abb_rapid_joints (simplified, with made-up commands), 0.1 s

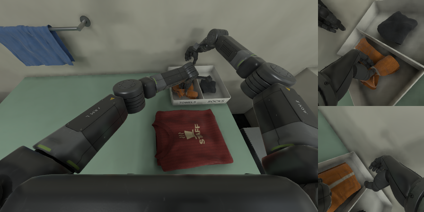R joints 84 23 -76 40 86 -52 -16, 721 -209 142, 5 2 -100, 88 47 5, 43, tips 15 18 125, 21 76 125, 4 76 125, -12 77 122, -27 79 109. L joints 75 -19 -86 38 50 -61 48, 565 -180 34, -11 4 -99, -95 28 12, 4, tips 17 -40 123, 22 -60 126, 4 -59 126, -12 -52 122, -27 -54 109. Torso joints 296. Base. Head 0 54. Camera 84 -2 574, 55 0 -84, 0 -100 0
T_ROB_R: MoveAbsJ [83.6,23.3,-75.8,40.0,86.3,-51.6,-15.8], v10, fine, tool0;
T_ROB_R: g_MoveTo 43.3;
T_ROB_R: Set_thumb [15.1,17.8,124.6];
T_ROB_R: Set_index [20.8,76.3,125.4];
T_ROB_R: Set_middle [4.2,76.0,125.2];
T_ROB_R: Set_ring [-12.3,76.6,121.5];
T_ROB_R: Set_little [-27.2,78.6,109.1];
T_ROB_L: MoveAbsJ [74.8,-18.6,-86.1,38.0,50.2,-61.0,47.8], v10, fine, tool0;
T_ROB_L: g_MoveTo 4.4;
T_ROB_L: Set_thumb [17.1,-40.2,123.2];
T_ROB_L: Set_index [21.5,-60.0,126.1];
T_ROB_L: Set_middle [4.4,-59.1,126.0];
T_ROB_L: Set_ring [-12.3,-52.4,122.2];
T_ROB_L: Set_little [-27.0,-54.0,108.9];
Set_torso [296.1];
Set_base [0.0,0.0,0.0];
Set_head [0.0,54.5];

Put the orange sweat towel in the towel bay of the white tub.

T_ROB_R: MoveAbsJ [83.6,23.3,-75.8,39.9,86.3,-51.6,-15.9], v10, fine, tool0;
T_ROB_R: g_MoveTo 43.6;
T_ROB_R: Set_thumb [15.3,17.6,124.7];
T_ROB_R: Set_index [20.7,76.3,125.3];
T_ROB_R: Set_middle [4.2,76.1,125.2];
T_ROB_R: Set_ring [-12.2,76.7,121.5];
T_ROB_R: Set_little [-27.2,78.8,109.1];
T_ROB_L: MoveAbsJ [74.1,-16.7,-87.7,42.6,47.3,-60.6,51.9], v200, fine, tool0;
T_ROB_L: g_MoveTo 0.0;
T_ROB_L: Set_thumb [18.6,-65.5,110.9];
T_ROB_L: Set_index [19.5,-41.9,119.1];
T_ROB_L: Set_middle [4.6,-49.4,121.5];
T_ROB_L: Set_ring [-12.2,-52.7,122.0];
T_ROB_L: Set_little [-27.0,-53.9,108.9];
Set_head [-0.1,54.4];
